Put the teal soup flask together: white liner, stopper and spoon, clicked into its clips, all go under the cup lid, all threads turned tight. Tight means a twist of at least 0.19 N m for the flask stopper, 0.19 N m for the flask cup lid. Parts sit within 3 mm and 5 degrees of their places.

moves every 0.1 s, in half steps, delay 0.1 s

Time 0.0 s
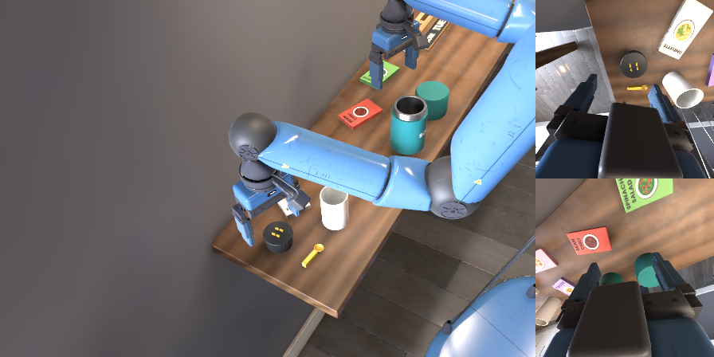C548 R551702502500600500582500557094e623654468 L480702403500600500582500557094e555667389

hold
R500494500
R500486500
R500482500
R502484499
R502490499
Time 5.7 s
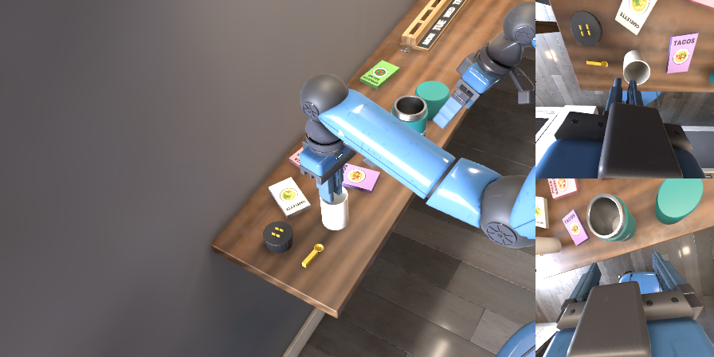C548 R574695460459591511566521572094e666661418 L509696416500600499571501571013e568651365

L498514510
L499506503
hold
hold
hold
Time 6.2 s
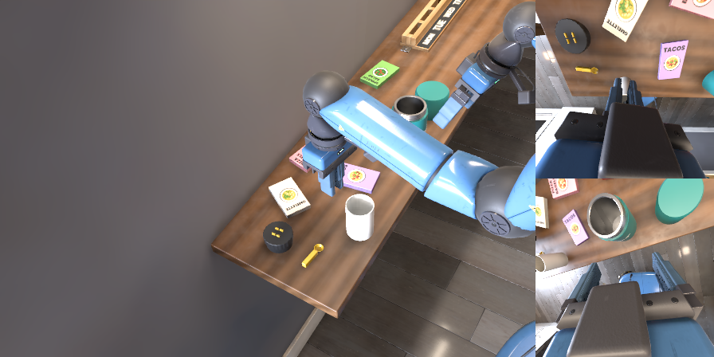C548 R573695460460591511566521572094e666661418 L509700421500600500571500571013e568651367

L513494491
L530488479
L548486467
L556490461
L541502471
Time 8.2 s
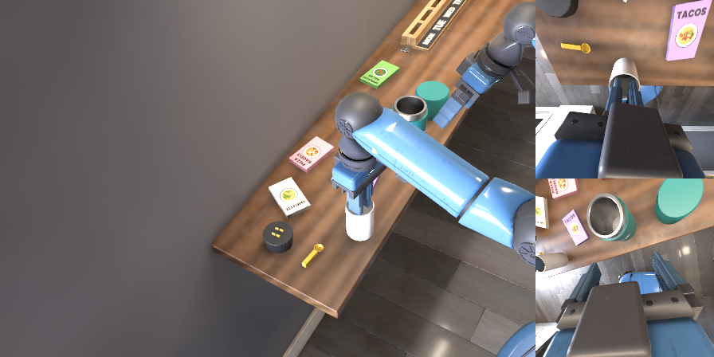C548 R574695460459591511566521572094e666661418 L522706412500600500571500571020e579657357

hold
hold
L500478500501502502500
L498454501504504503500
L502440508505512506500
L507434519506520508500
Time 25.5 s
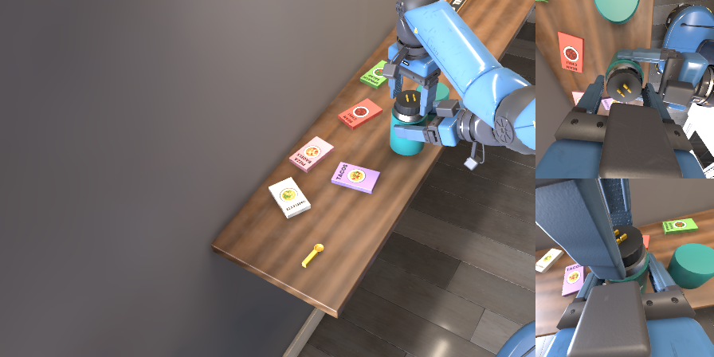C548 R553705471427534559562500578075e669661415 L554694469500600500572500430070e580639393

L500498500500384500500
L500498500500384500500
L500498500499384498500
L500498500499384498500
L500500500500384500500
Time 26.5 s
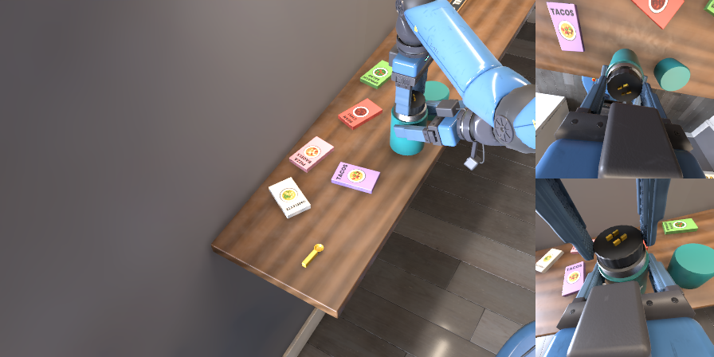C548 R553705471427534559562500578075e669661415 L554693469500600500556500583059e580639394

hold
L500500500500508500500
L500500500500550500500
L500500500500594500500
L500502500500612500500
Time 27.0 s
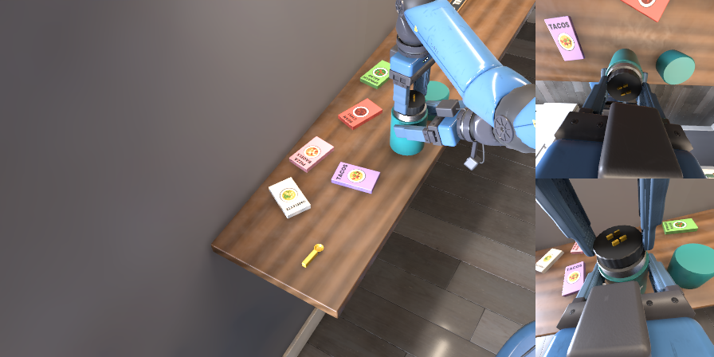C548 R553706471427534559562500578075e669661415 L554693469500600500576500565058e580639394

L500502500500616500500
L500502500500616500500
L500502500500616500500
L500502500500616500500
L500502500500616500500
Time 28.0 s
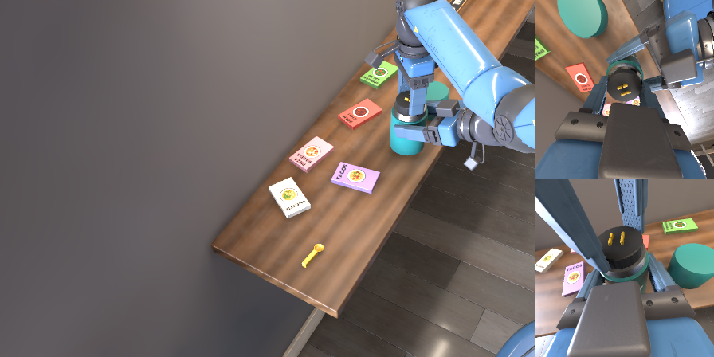C548 R553706471427534559562500578075e669661415 L554693469500600500505500400058e580639394

L500502500500616500500
L500502500500616500500
L500502500500608500512
L500500500500566500500
L500500500500522500500
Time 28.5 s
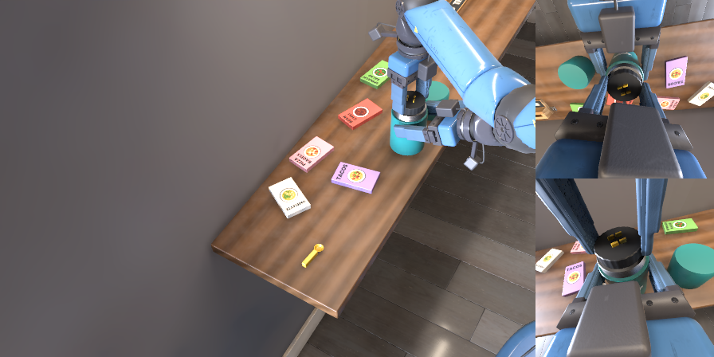C548 R553705471427534559562500578075e669661415 L554694469500600500417500445058e580639394

L500500500500504500500
hold
hold
L500500500500492500500
L500500500500450500500
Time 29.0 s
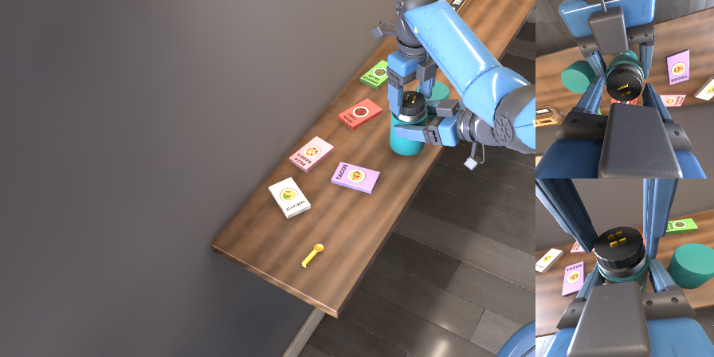C548 R553705471427534559562500578075e669661415 L554694469500600500415500448070e580639394

L500498500500406500500
L500498500500388500500
L500500500500386500500
L500500500500386500500
L500500500500384500500
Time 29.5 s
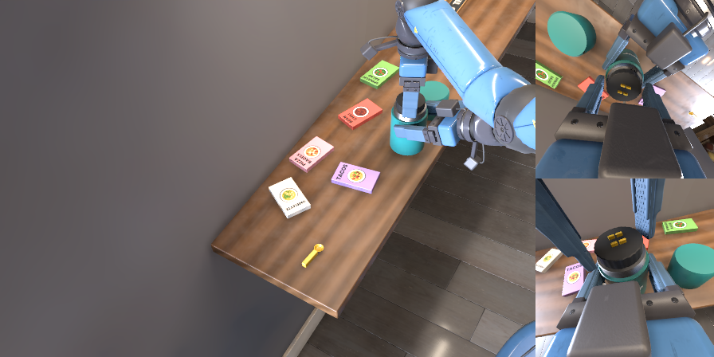C548 R553705471427534559562500578075e669661415 L554694469500600500489500401070e580639394

L500500500500384500500
L502500499500384500500
L502500499500384500500
L500498500500386500500
L500498500500386500500
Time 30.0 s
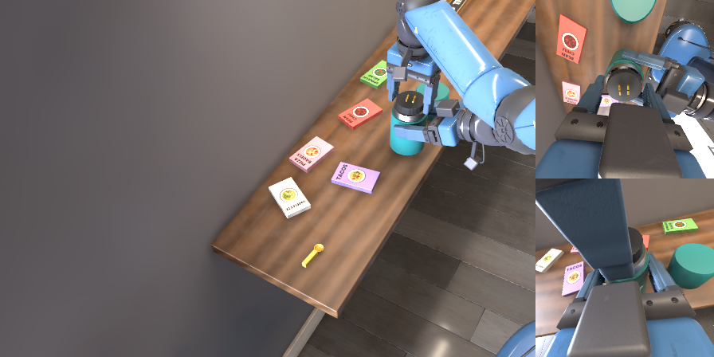C548 R553705471427534559562500578075e669661415 L554694469500600500584500447070e580639394

L500500500500384500500
L500500500500384500500
L500500500500384500500
L500500500500384500500
L500500500500394500477
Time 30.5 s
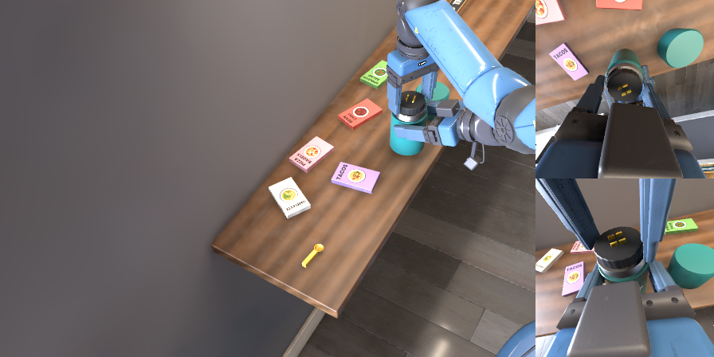C548 R553705471427534559562500578075e669661415 L554694469500600500585500552070e580639394

L500498500500436500500
L500498500500478500500
hold
L500500500
hold
L500500500502508499500
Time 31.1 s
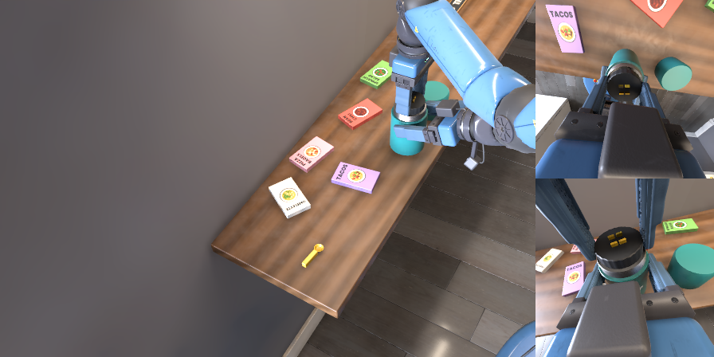C548 R553706471427534559562500578075e669661415 L554694469500600500558500581058e580639394

L500500500500548500500
L500500500500592500500
L500500500500612500500
L500500500500614500500
L500500500500614500500
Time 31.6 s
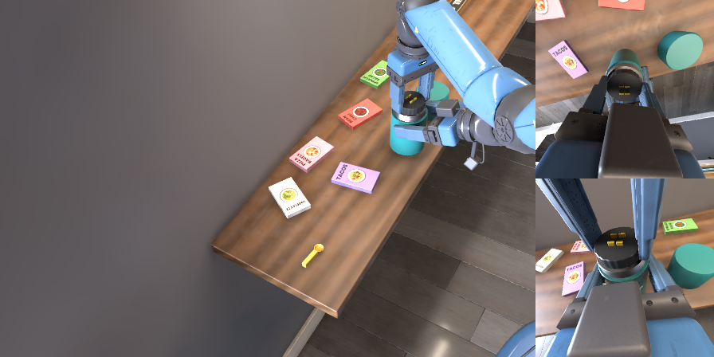C548 R553705471427534559562500578075e669661415 L554694469500600500597500525058e580639394

L500500500500614500500
L500500500500614500500
L500500500500614500500
L500500500500614500500
L500500500500616500500
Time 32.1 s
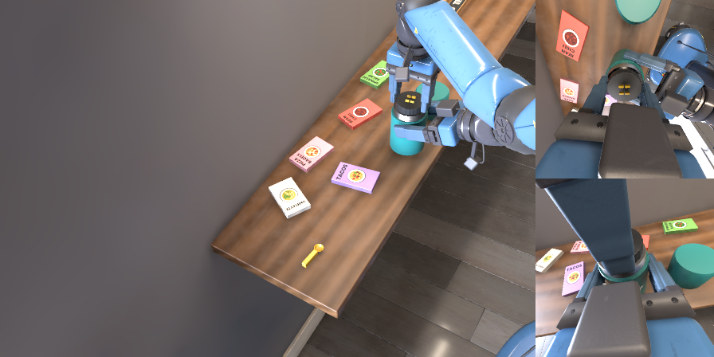C548 R553705471427534559562500578075e669661415 L554694469500600500574500433058e580639393

L502500499500616500500
L502500499500614500500
L502500499498614501500
L500500500498610501500
L500500500500588500500
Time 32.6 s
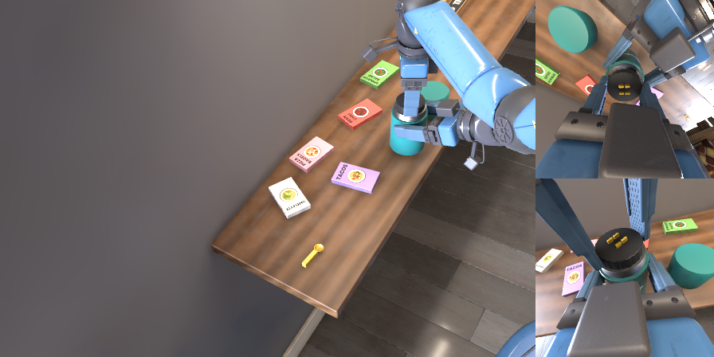C548 R553705471427534559563500578075e669661415 L554694469500600500474500403058e580639394

L499500498500560500500
L501500497500532500500
hold
hold
L498500496498510501512
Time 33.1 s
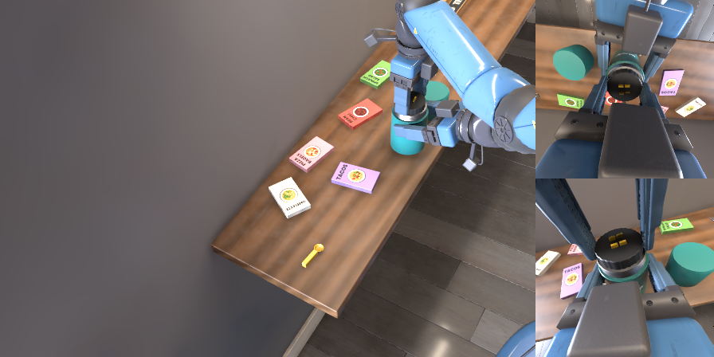C548 R553705471429534562565499576075e669661415 L555694470501600501435501424058e580639394

hold
hold
hold
L501500497
hold
hold
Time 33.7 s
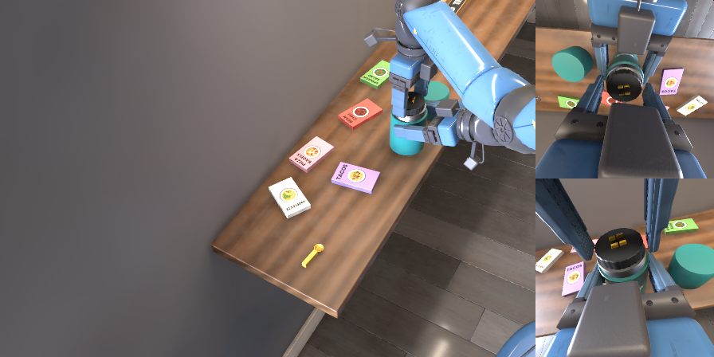C548 R553705471427534558562500578075e669661415 L554694469500600500432500426070e580639394

hold
L500480500500496500500
L496460496500488500500
L478460473500476500500
L457472445500464500500
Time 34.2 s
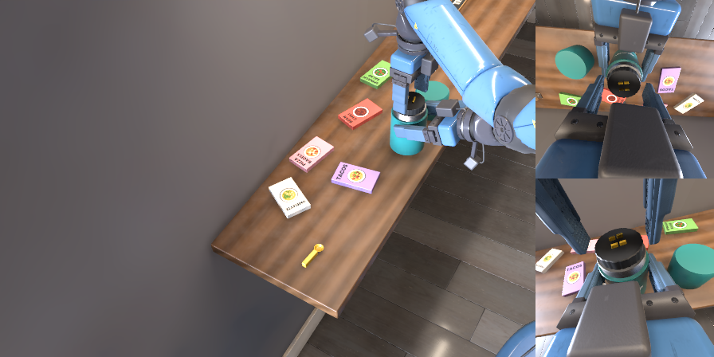C548 R553705471427534559562500578075e669661415 L554690469500600500435500424070e580639394

L440486425500454500500
L432498413500450500460
L429508410498448501460
L430516412497448499460
L431522411500448500460
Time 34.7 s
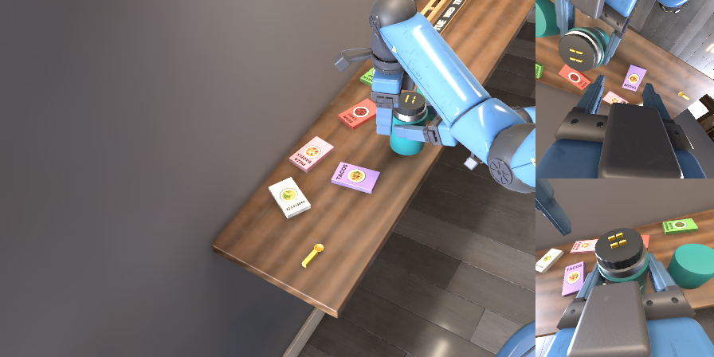C548 R553705471427534559562500578075e669661415 L538687449500600500473500404066e576647381

L432526413500448500500
L432530413498448501500
L433534415498450501500
L433538415498450501500
L434542417500448500500
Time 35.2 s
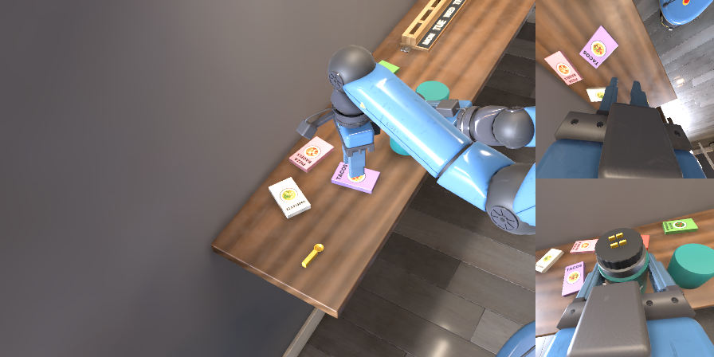C548 R553705471427534559562500578075e669661415 L519694425500600500522500403026e572652367

L436546420500448500500
L439552423498450501500
L445556429498454501500
L454556440499458503500
L471544463501472502500
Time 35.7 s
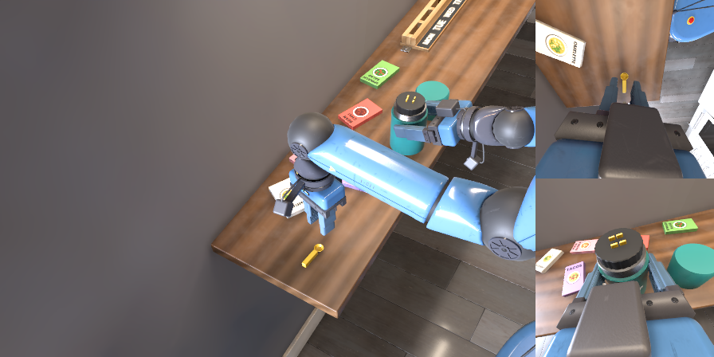C548 R553705471427534559562500578075e669661415 L500710401501600500568499427026e566653358

L487532482500486500500
L495518494
L499506498499498503500
hold
L500500500500500500500
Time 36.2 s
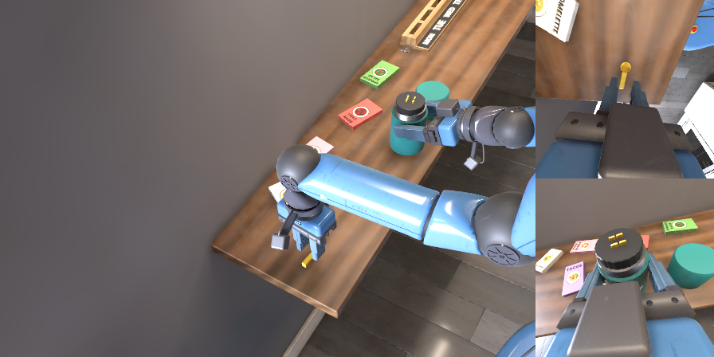C548 R553705471427534559563500578075e669661415 L497716397500600500576500435026e566653357

hold
hold
L499512503500502500500
L497524504
L499526503500502500500
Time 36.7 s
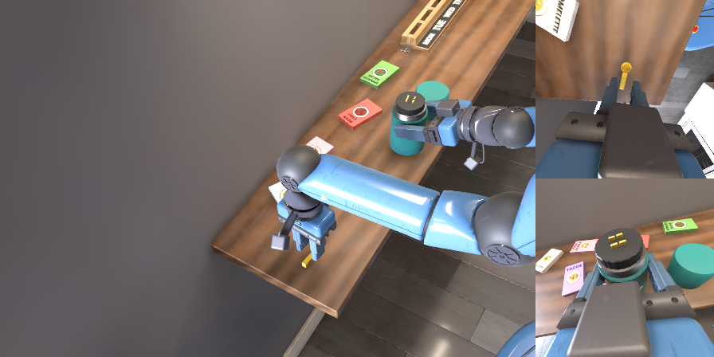C548 R553705471427534559563500578075e669661415 L497718398500600500575500434026e565652358

L500524500
L500516500
hold
hold
L500498500500500500474
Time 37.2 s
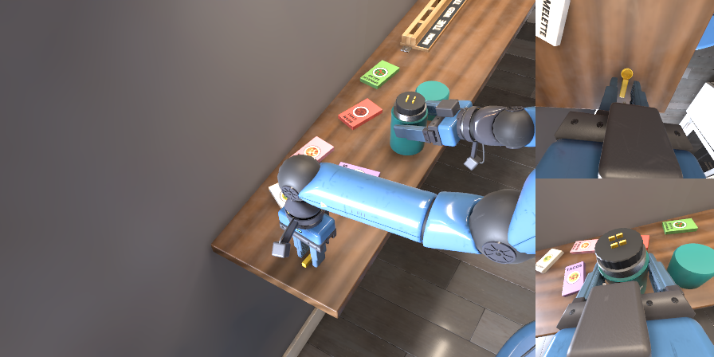C548 R553705471427534559562500578075e669661415 L496723398500600500575500434026e564652358

hold
hold
hold
hold
hold
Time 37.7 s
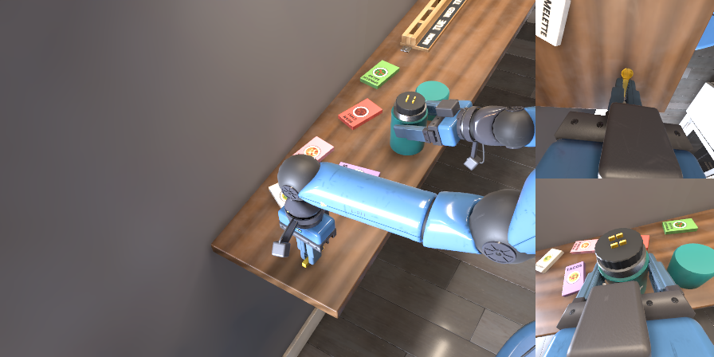C548 R553705471427534559562500578075e669661415 L496722398500600500575500434009e564652358

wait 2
L501480502
L505460506
L522448527501496502500
L540442549503494505500
L554442565503494505500
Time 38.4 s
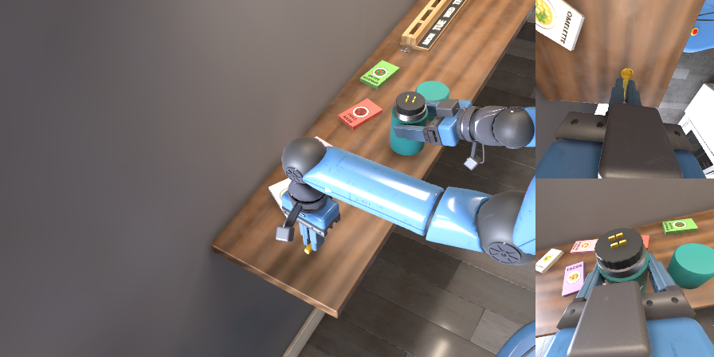C548 R553705471427534559563500578075e669661415 L500713402498600501576502435009e567653358

L559444573503492505500
L562448576504492504500
L563450578504492504500
L563454578504492504500
L564458580504492504500
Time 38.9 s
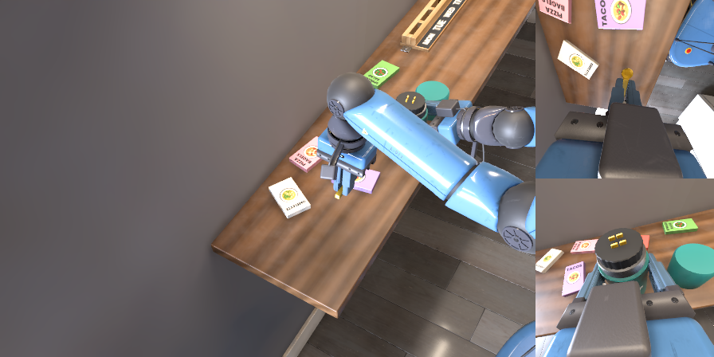C548 R553705471427534559562500578075e669661415 L518697425492600504581509442009e576654364

L565462582504494504500
L565464582504494504500
L566468583504492504500
L568470582504492504500
L569474584504492504500
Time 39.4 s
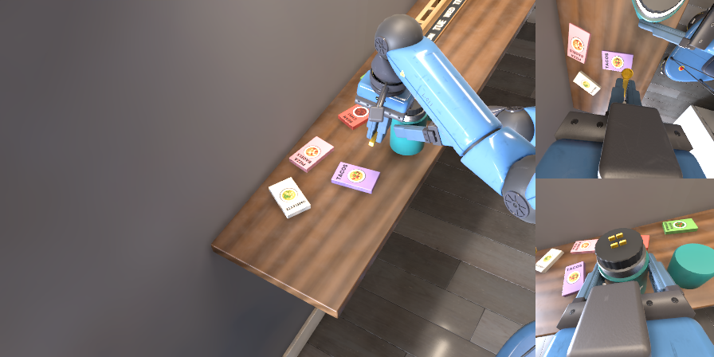C548 R553705471427534559562500578075e669661415 L535688445487599507584515448009e579652372

L569480584504492504500
L563488578504494504500
L556498568504496504500
L538508546504496503500
L520514522
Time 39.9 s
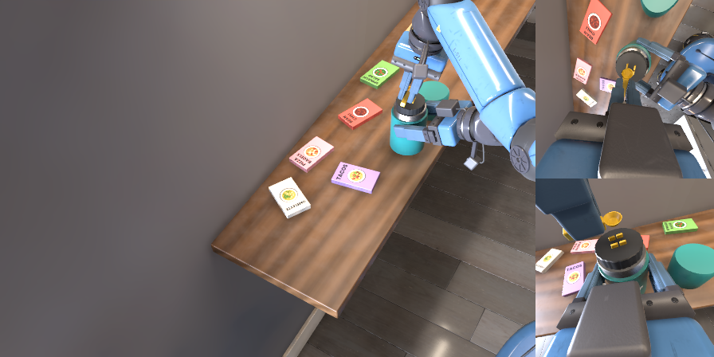C548 R553705471427534559562500578075e669661415 L552685466482598509586520454009e585646385

L506510508
L501504502
L500502500
hold
hold
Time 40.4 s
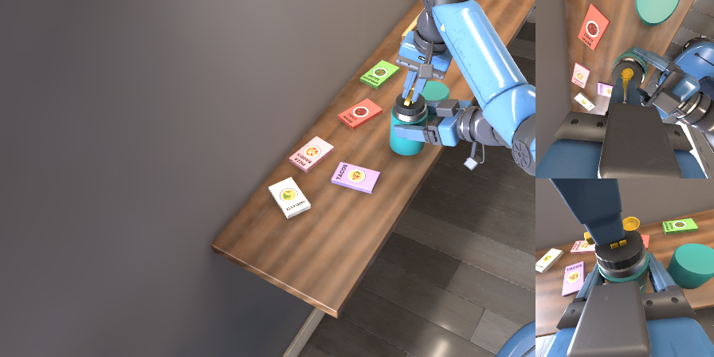C548 R553705471427534559562500578075e669661415 L554687468482598510587521454009e586646387

hold
L500504500
L498510501500498500500
L498510501
L500504500
L504504498499500498500
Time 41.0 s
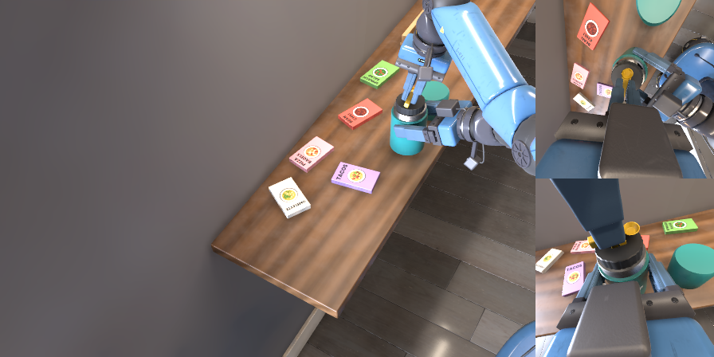C548 R553705471427534559562500578075e669661415 L554689468482598510587521455009e586646387

L507506496497500495500
L504504496494500487500
R500500500500500500500 L503504496490502480500
R498500501 L499506498487502478500
L500506500488500479500
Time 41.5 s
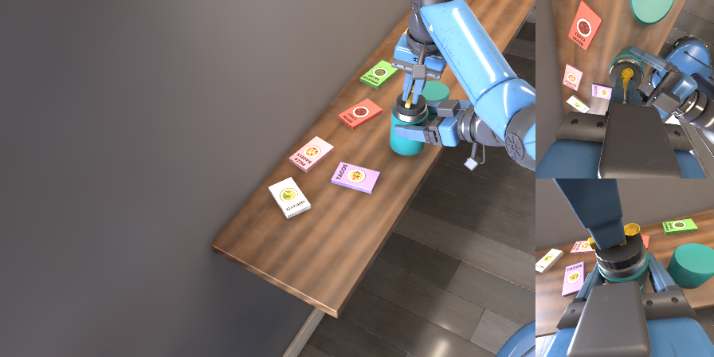C548 R553705470427534559562500578075e669661415 L554689468492600505588509454009e584644389

L499506498492500488500
L499510498
L499516498
L499522498
L499524498
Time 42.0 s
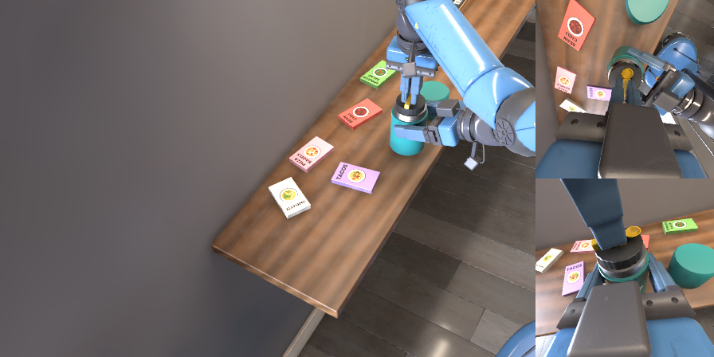C548 R553705470427535559562500578075e669661415 L554690468500600501589501454009e580640393

L498522496
L498514496
L498504496
L499496498
L501490497
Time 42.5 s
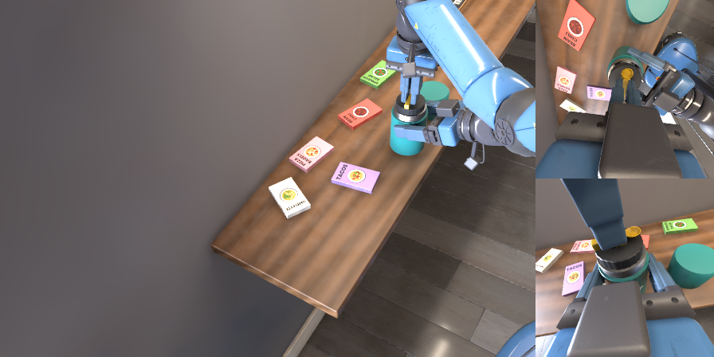C548 R553705470427535559562500578075e669662415 L554690468500600500589500454009e580640393

L501488497
L501490497
L501492497499500498500
hold
R501504502499502498519
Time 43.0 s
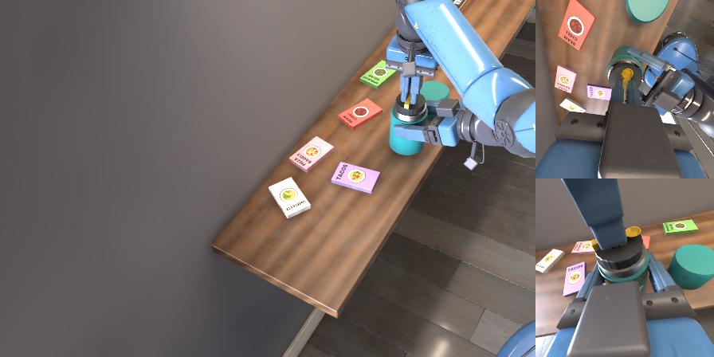C548 R553705470426534559562500578075e669661415 L554689468500600500589500454009e580640393

L500498500
R501504502498500501500 L500502500500500500513
L500500500500500500500
R500500500500500500500
hold
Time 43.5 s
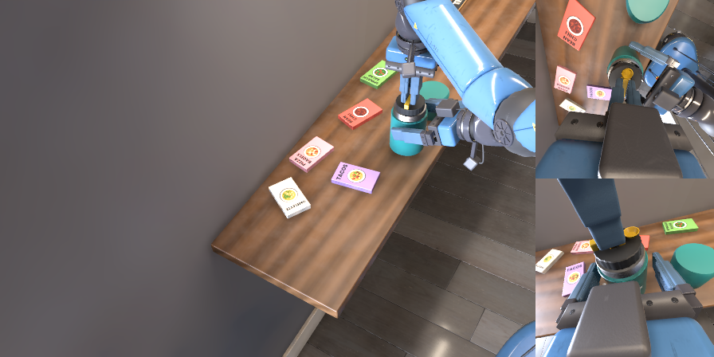C548 R553706471427534559563500578094e669661415 L554690468500600500589500454014e580640393

hold
hold
R504498498 L500498500502500499500
R516492488 L500482496509496500500
R530486476 L500466491520492499540
R540480469 L502476477537488497540
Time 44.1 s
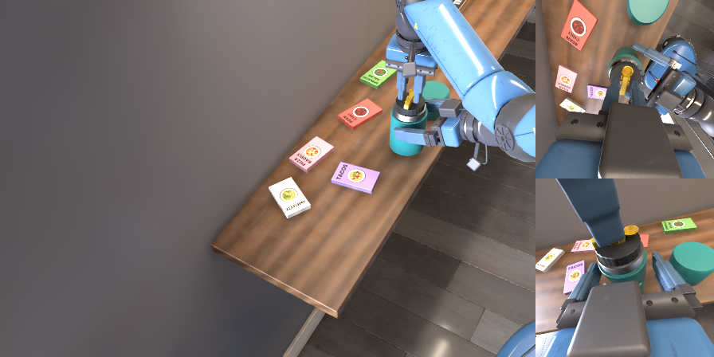C548 R556704468427534559563500578094e674662414 L554686467500600508590503457022e581643389

R543480465501500497500 L503494461551482495540
R544484476504496485500 L501506462550482493540
R541492488505490470500 L500510473541486493540
R539498498506486463500 L499516480535488494540
R539500503505484462500 L500518482534490492534
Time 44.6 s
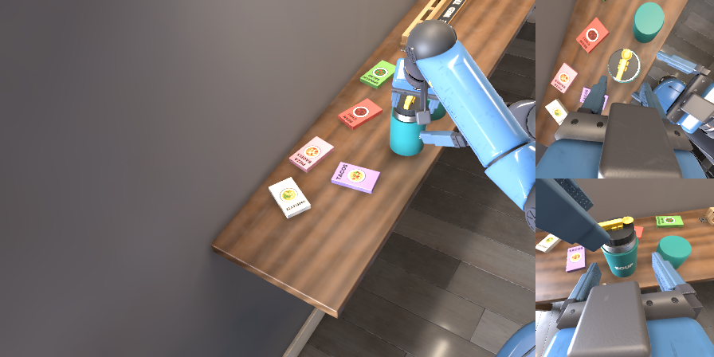C548 R567701462430544556558489581094e684661411 L554686459502589545595512472068e586656367

R539500512505482457500 L501518484534490492500
R534498523505478455500 L501520484536490491500
R531498531505474455500 L502522481538490490500
R529496535504472453500 L500522482538490490500
R520498544502466450500 L500528487543490488500
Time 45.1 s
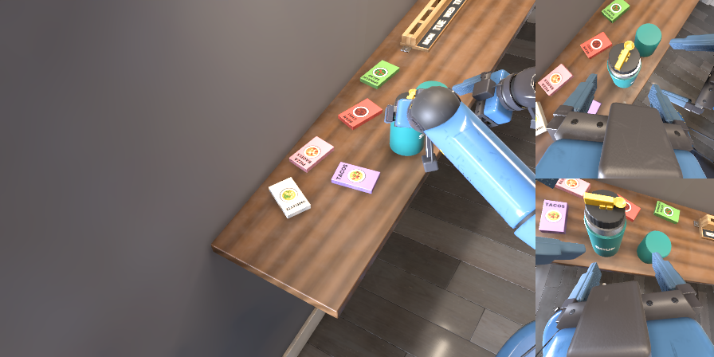C548 R578700469444571544526465590094e683661410 L554693454503567575599510487094e595661344

R510500555499458445500 L501534488548490485500
R502502566497452441500 L500534491546490484500
R491506572491442437500 L498528501534494488500
R483510573486436436500 L498520510521496492500
R477510565483438444500 L498510510512498496500
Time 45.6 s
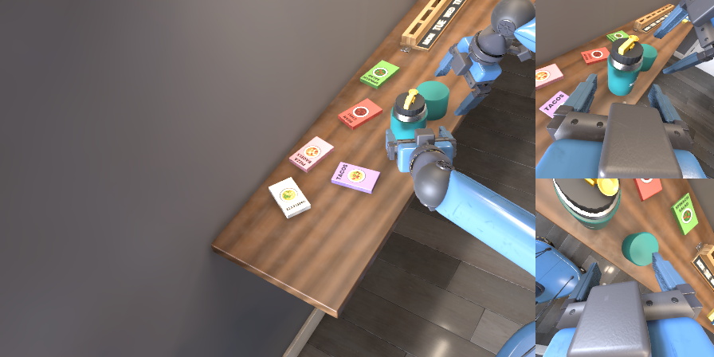C548 R578701485472594521468471590094e662660423 L554700453504538593600501496094e600662337

R473510554480442454500
R482510536482458469500 L503500501502500499500
R491510518489476483500
R496510506496490493500
R498504501501496497500
